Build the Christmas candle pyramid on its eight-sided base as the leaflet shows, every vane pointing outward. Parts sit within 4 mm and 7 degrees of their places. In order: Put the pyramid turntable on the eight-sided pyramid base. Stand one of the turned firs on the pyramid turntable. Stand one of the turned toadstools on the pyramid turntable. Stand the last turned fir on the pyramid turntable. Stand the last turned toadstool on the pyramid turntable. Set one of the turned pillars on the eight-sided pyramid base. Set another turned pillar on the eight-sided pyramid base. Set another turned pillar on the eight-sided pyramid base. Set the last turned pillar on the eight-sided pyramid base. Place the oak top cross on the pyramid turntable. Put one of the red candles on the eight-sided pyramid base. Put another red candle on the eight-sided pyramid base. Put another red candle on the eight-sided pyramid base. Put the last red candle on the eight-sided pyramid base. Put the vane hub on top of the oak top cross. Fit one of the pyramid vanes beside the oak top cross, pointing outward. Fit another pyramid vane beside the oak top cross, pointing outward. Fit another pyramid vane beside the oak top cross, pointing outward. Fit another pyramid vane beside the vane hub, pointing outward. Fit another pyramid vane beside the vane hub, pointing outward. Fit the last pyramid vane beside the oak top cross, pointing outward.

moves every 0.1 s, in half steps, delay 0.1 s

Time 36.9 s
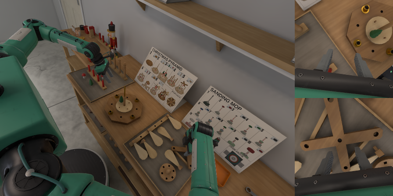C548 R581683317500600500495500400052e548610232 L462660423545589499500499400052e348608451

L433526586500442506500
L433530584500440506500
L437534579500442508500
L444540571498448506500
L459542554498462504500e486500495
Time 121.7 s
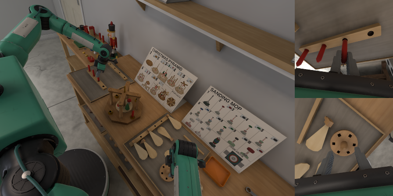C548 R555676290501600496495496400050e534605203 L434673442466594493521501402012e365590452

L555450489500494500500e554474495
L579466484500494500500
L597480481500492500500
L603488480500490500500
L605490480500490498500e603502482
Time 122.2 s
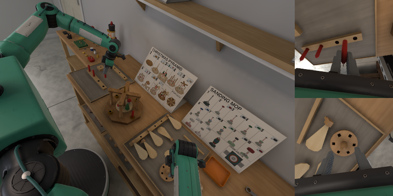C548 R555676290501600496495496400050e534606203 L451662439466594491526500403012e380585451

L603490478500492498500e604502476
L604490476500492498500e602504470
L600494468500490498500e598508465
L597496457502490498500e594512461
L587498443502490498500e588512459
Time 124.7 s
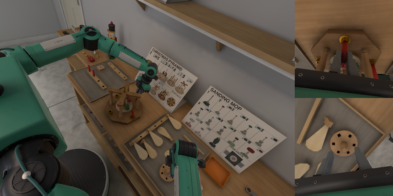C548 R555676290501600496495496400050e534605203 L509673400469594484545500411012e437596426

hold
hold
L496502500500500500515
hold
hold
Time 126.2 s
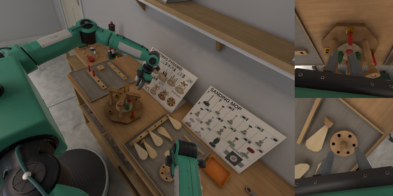C548 R555676289501600496495496400050e534605203 L507656407469594484545500411027e433587428

L425484580e433488544
L426484578e432490540
L426486574500498500500e432496538
L422488572500496500500e428496536
L416494567500496500500e428494532
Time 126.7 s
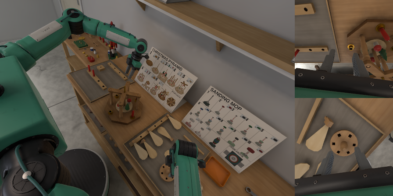C548 R555676290501600496495496400050e534605202 L489652428470594484547500412041e413583440

L412498561500494500500
L409500557500492500500
L405506551500492502500
L401510543500490502500e415504519
L402514537500488500500e411504515
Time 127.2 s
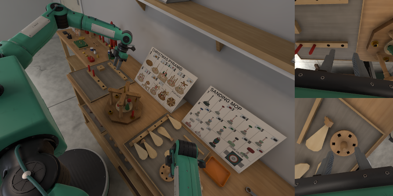C548 R555676290501600496495496400050e534605202 L465652444471594482552500415041e389583449

L400516530500488500500e407508511
L398520528500488500500
L398520526500486500500
L402524525500486500500
L411530521500488500500
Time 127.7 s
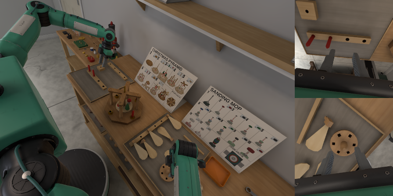C548 R555676290501600496495496400050e534606202 L438657453473594479562499421041e362586452

L431534514500490502500
L460534504e474508497
L484526499
L496510498
hold
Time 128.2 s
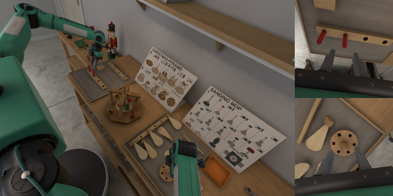C548 R555676290501600496495496400050e534606203 L424665456474594477567500426041e349590451

hold
hold
hold
L500500498
hold
hold
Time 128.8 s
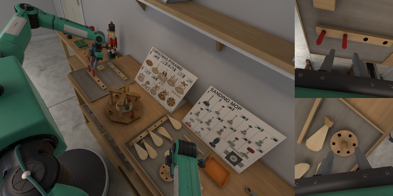C548 R555676290501600496495496400050e534606203 L424666456474594477567500426041e349590451

L498498498
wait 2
L498514498500500498500
L496530496
L492542494
L490544491
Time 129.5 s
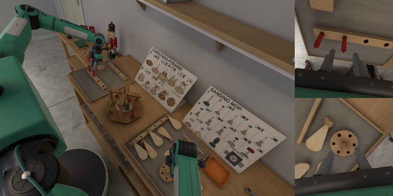C548 R555676290501600496495496400050e534606203 L423670456475594477567500426041e349591451

L492540494
L494532496
L496518496
L498504498502500500460
L498498500502500500460
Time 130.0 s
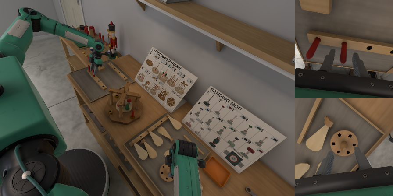C548 R555676290501600496495496400050e534606202 L422679454475594477567500426041e350595451

L498498500500500500463
hold
L498496498
L498484498
L500470498
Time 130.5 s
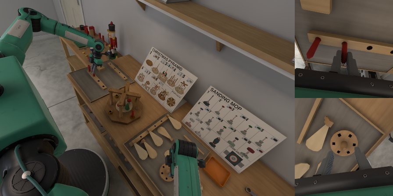C548 R555676290501600496495496400050e534606202 L422678454475594477567500426012e350595451

L507454490500494498500e500480498
L517446479500486500500
L539450454500468500500
L562460433500452500500
L572466422500444500500e538484504
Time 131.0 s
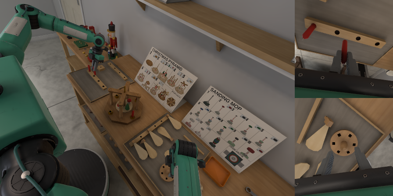C548 R555676290501600496495496400050e534605203 L428667448479594474579500438012e349591451

L575468420498442500500e540478502
L573470420498440500500
L575472420498440500500
L579478420500440500500
L580488424500440498500e554480499
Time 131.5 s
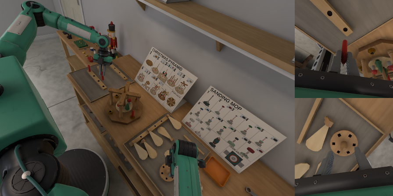C548 R555676290501600496495496400050e534606203 L449659426496594466599500488012e359586451

L582500427500442498500e562480497
L582512430500446498500e570484496
L580526436500450498500e576490494
L569536448500456498500e575496492
L542542466498472498500e552506495
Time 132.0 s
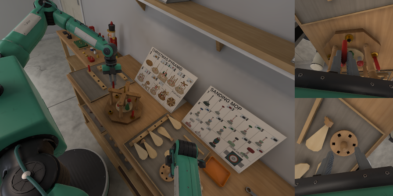C548 R555676290501600496495496400050e534605203 L471662408513594469593500537012e377581450

L515538487500488498500
L500522498
hold
hold
hold
L498506502
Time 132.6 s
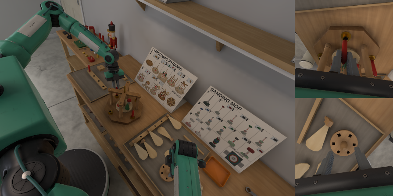C548 R555676290501600496495496400050e534606202 L475668405517594470589499546012e384582450

L498510502
L498512502
L498512502
L498514500
L498514500
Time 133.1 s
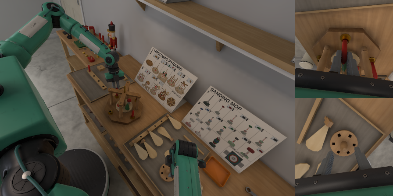C548 R555676290501600496495496400050e534606202 L475671405516594470589499545012e385584450

L498514500
L496512500
L496506500
hold
L498502500502500502500
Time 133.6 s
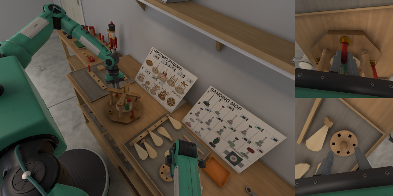C548 R555676290501600496495496400050e534605202 L475674405517594470589499545012e385585450

hold
hold
L496502502500500500515
hold
hold
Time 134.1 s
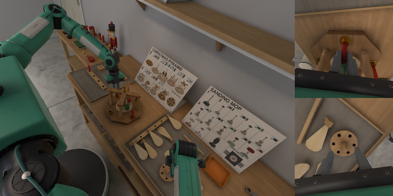C548 R555676290501600496495496400050e534606203 L476674405516594470589499545015e386585450

L498498500
L498494500
L496482502
L496464506
L494444508
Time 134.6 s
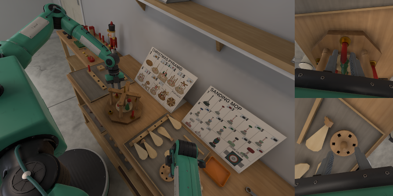C548 R555676290501600496495496400050e534606202 L475673405516594471589499545027e386584450

L489430511500500500514e476470497
L477426521502506500500e466466496
L462434532508516502500
L439460551516528507500
L420486566522540509500
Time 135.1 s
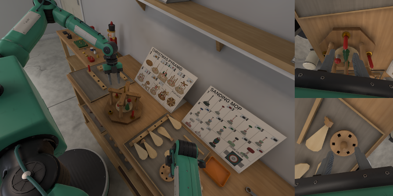C548 R555676289501600496495496400050e534605202 L471656410514595472591499541041e377577449

L408502573526546507500e438498501
L406506577528548506500e432498498
L408508577528548504500e426502496
L410508575528548500500e412526497
L412506575530548498500e402544495
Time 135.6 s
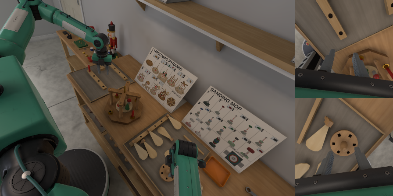C548 R555676290501600496495496400050e534605203 L448656430501600493600499501041e358576449

L412506577530550496500
L416504575529550492500
L416502573529550488500e374570463
L416500573529552486500
L420502572527550483500
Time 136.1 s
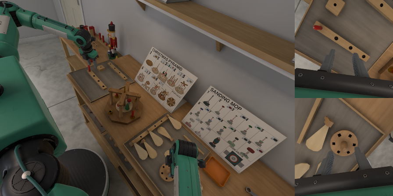C548 R555676290501600496495496400050e534606203 L425657450510598518590499456041e327591443

L434516566523546483500
L449532555519538487500
L472540534510522493500
L493536516504508496500
L502520504502502498500
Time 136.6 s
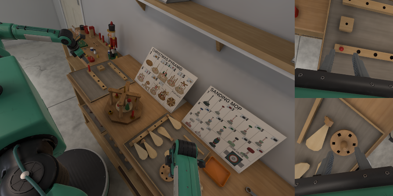C548 R555676290501600496495496400050e534606203 L409663466531591528568500426041e302607428

hold
hold
L498498498
L500502500
L500514504
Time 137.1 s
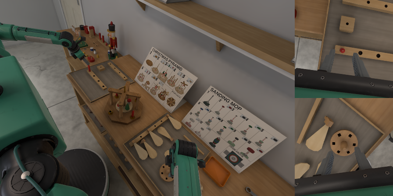C548 R555676290501600496495496400050e534606203 L409666467532591528567500426041e302607428

L502528506
L504540506
L504546506
L504540506
L504532504
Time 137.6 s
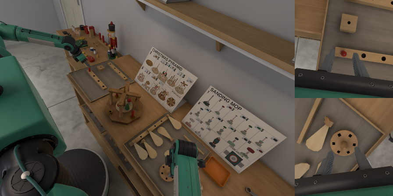C548 R555676290501600496495496400050e534606203 L410674469531591528567500426041e304606430

L502516502
hold
L498498498
L498498498500500500460
L498498498500500500460
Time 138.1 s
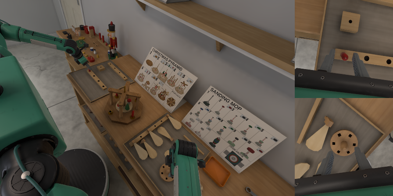C548 R555676290501600496495496400050e534606203 L411679469531591528567500426041e306606432

L500498498500500500460
hold
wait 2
L498496498
L498484500
L500470498
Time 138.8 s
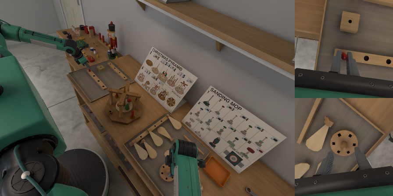C548 R555676290501600496495496400050e534606203 L411679469531591528567500426012e306605432

L509454490
L517446477
L537442456
L554442439502500500500
L562444431
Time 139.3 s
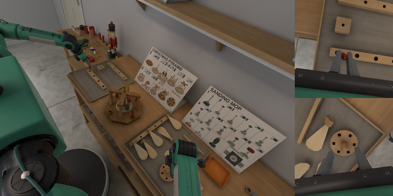C548 R555676290501600496495496400050e534606203 L415667464532591528567500426012e307604433

L564446429
L562446427
L558448425
L556450423e580454533
L557452421500500500500e586448531
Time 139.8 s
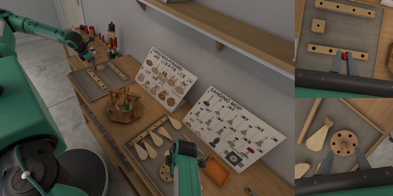C548 R555676290501600496495496400050e534606203 L432653445531590529567500426012e323596442

L555456417e591448527
L551460415e595450521
L549464413e599450516
L547466411e604450510
L543470408e608450502
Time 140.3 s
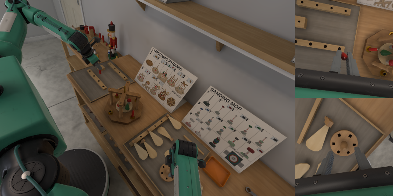C548 R555676290501600496495496400050e534605203 L447641423531590529567500426012e348582449

L541472404500500500500e614450494
L541476404e617452487
L541480406e615456478
L539490408e614462472
L537502410
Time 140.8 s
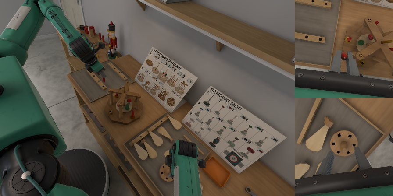C548 R555676290501600496495496400050e534605203 L460635397531590529567501426012e378568446

L535518418
L530536428
L523556441500502498500
L515568455e580528474
L508574470500500500500e565534482
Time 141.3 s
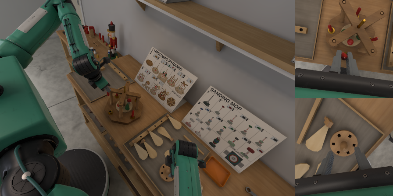C548 R555676289501600496495496400050e534605203 L469642376532590529567501426012e407566437

L505574482
L501574490
L498572496
L496558500
L496540500e514526497
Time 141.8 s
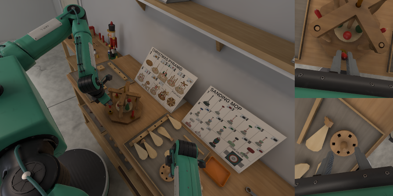C548 R555676290501600496495496400050e534605203 L471663371531590529567501426012e421578435

L496520500
hold
hold
hold
hold
hold
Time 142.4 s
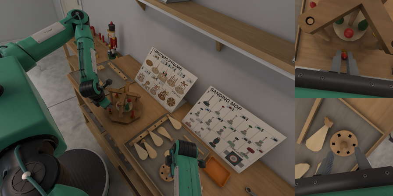C548 R555676290501600496495496400050e534605203 L471668371531590529567501426012e423582434

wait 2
L498504500498500500500
L498508500
L498512500498500500500
L498512500
L498514500
L496514500
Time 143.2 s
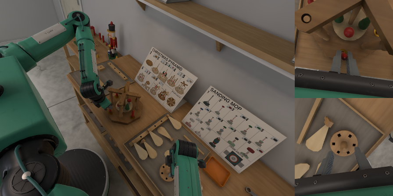C548 R555676290501600496495496400050e534605203 L471671371531591528567500426012e423584435

L496514500
L498512500
hold
hold
hold
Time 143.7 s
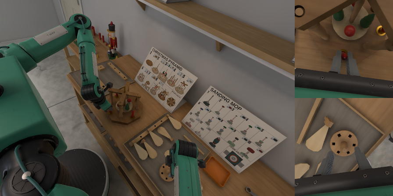C548 R555676290501600496495496400050e534605203 L471674371531591528567500426012e424587435

R498510498502500500500 L496498500500500500515
R498522496504500502500 L496496500
R498534496506498502500 L496484498
R498540498506498500500 L492468496
R498536500 L488448493e488462497
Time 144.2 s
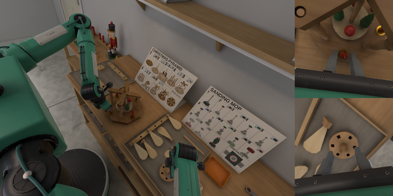C548 R555681289500600498495498400050e533606202 L471673371531591528567500426027e424586435

R496526500 L486434491e484450497
R498514500500500500500 L488426493500502500500e476446501
R498504500500500500460 L490424501500506500532e464450504
R496498500500500500460 L495422520500514498500e439454517
R496496502500500500460 L502424540502524496500
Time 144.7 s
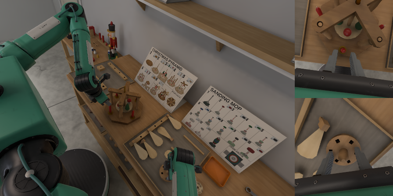C548 R556687289500600500496500400050e533607202 L469656370532591528566500424039e418573435

R498496502500500500472 L510434563502534496500
L518446577502542496500
L521450585502546494500
L523450587502548492500
L521452587502548492500e390522524
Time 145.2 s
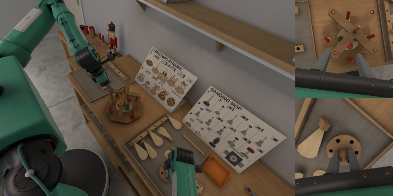C548 R555687289499600500496500400021e533607202 L472639387542589517538500407059e389570445

R496494500 L519452587500548492500
R496482500 L511450585500548492500
R496468502 L505446584500550492540
R491452512 L495442582500554492540
R482440527 L486438579500554492540
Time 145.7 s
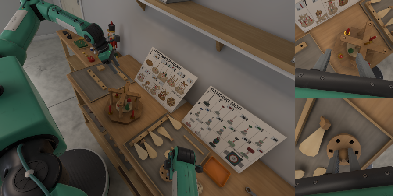C548 R555684289500600500496500400021e533607201 L477626410551586496494499400067e363578450

R467438550e524484533 L476436575498556492521e476518501
R456442568500502500500e533484552 L466436570498556492500e472518500
R450446577e536486564 L458434566498556492500
R448448577e538486572 L450438563496556494500
R445446579 L446448561496556494500
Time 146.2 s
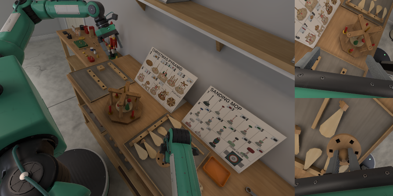C548 R548670301500600500495500400021e539604211 L471611428549583471450499413110e352584450

R447448579 L447474559496554494500
R447448579 L459516544496542496500
R448448577 L475552525498526498500
R448448577e523470591 L487558511500512500500e500520504
R448446577e519466595 L494542502e500512502
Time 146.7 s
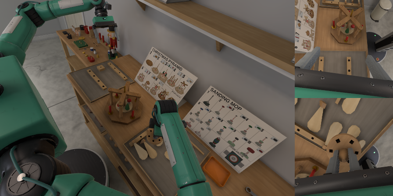C548 R533655324500600499495499400021e548599233 L459607444534579448416500445110e352590451

R448448577e513468597 L498520496e502504502
R448450577502502500500
R448448577 L498498498
R448448577 L498498498
R448450575
